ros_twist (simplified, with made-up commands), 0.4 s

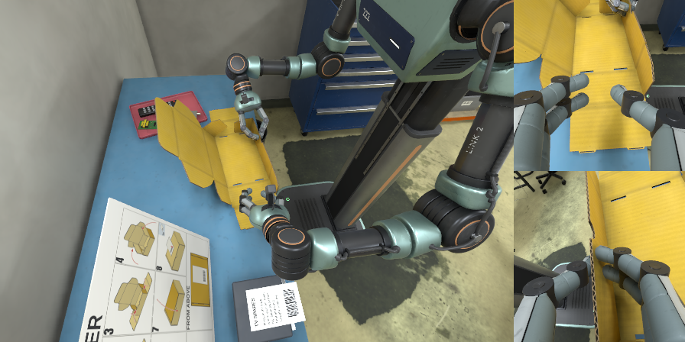R 370 -58 56, -21 76 -62, 96 5 -27, 0, tips 0 -9 145, 12 3 145, -12 9 145. L 422 197 98, 8 -84 -54, -99 -2 -11, 22, tips 0 21 145, 12 -19 146, -12 -19 146. Base. Camera 516 517 662, -15 -57 -81, -98 18 6

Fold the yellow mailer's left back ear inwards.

right_twist: {linear: {x: 0.001, y: 0.000, z: 0.000}, angular: {x: 0.00, y: 0.00, z: 0.00}}
right_gripper: {position: 0.000}
right_thumb: {thumb_x: 0.000, thumb_y: 0.000, thumb_z: 0.000}
right_index: {index_x: 0.000, index_y: 0.000, index_z: 0.000}
right_middle: {middle_x: 0.000, middle_y: 0.000, middle_z: 0.000}
left_twist: {linear: {x: 0.166, y: 0.015, z: -0.077}, angular: {x: 0.04, y: -0.20, z: 0.07}}
left_gripper: {position: 0.040}
left_thumb: {thumb_x: 0.000, thumb_y: 0.017, thumb_z: 0.000}
left_index: {index_x: 0.000, index_y: -0.016, index_z: 0.000}
left_middle: {middle_x: 0.000, middle_y: -0.016, middle_z: 0.000}
cmd_vel: {linear: {x: 0.000, y: 0.000}, angular: {z: 0.000}}
